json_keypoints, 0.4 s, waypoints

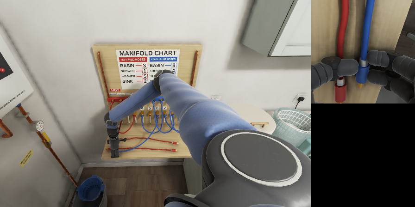R 782 -359 3, 6 5 -100, -77 63 -1, 10, tips 0 -18 157, 15 13 159, -15 16 160. Base. Head -48 37. Camera 116 -73 978, 53 -59 -60, -74 -67 0
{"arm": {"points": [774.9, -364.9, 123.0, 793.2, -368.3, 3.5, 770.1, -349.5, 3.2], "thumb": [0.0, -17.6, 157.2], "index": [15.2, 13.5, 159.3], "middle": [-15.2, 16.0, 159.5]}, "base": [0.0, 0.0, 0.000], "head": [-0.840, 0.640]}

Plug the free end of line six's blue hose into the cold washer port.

{"arm": {"points": [773.0, -364.5, 139.8, 786.7, -364.5, 20.2, 771.2, -351.9, 20.1], "thumb": [0.0, -5.1, 151.2], "index": [15.2, 3.3, 154.0], "middle": [-15.2, 5.2, 154.4]}}
